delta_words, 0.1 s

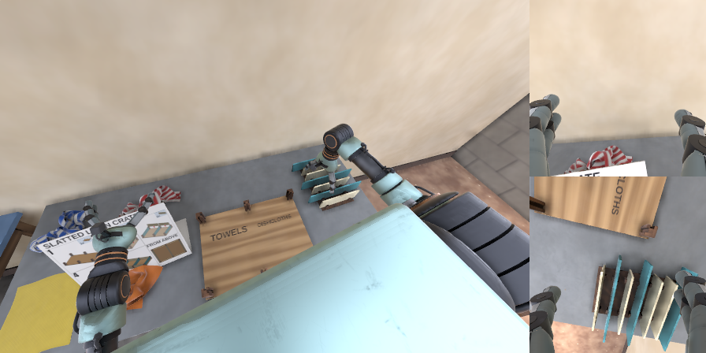R 240 631 436, 0 100 0, -53 0 85, 126, tips 0 -75 145, 12 74 147, -12 74 147. L -420 469 237, -32 5 95, 94 17 31, 126, tips 0 75 145, 12 -74 147, -12 -74 147. Base. Head -25 55. Camera 903, 0 82 58, 100 0 0

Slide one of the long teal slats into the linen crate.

R away 1 tipaway 0t500500500i500500500m500500500 L away 1 tipaway 0 B492445553 E501500
